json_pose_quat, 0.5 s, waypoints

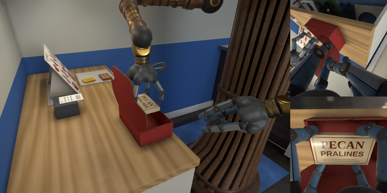R 630 -34 984, -1 0 -100, 71 70 -1, 126, tips 0 -77 179, 72 -3 179, -2 69 179, -69 1 178. L 491 247 993, 50 -65 -57, -35 46 -82, 0, tips 0 -29 159, 32 -5 189, -1 -37 190, -32 -3 189. Base. Camera 950 608 1382, -41 -79 -46, -89 46 1
{"right": {"position": [0.630, -0.034, 0.984], "rotation": [0.005, -0.388, -0.922, 0.004], "gripper": 0.126, "thumb": [0.000, -0.077, 0.179], "index": [0.072, -0.003, 0.179], "middle": [-0.002, 0.069, 0.179], "ring": [-0.069, 0.001, 0.178]}, "left": {"position": [0.491, 0.247, 0.993], "rotation": [0.149, -0.284, 0.840, -0.438], "gripper": 0.000, "thumb": [0.000, -0.029, 0.159], "index": [0.032, -0.005, 0.189], "middle": [-0.001, -0.037, 0.190], "ring": [-0.032, -0.003, 0.189]}, "base": [0.000, 0.000, 0.000]}

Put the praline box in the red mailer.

{"right": {"position": [0.634, -0.006, 0.966], "rotation": [0.004, -0.387, -0.922, 0.000], "gripper": 0.111, "thumb": [0.000, -0.064, 0.178], "index": [0.049, 0.012, 0.176], "middle": [0.012, 0.050, 0.176], "ring": [-0.052, -0.013, 0.175]}, "left": {"position": [0.491, 0.248, 0.993], "thumb": [0.000, -0.030, 0.158], "middle": [-0.001, -0.034, 0.190], "ring": [-0.032, -0.003, 0.190]}}
